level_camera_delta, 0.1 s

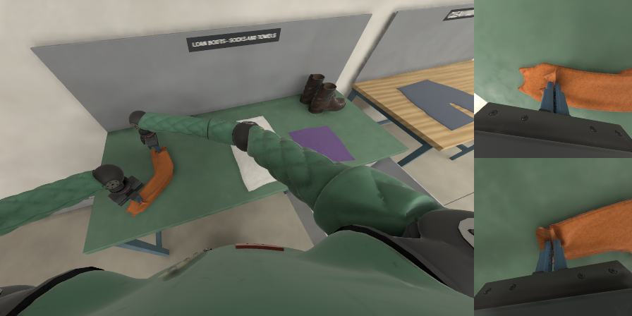R -435 695 556, 0 100 0, 43 0 -90, 5. L -440 693 265, 0 100 0, 53 0 85, 2. Base. Head -8 54. Camera 916, 1 81 58, 100 -1 0

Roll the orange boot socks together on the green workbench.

R501500500500500500535 L500500500500500500532 B500500500
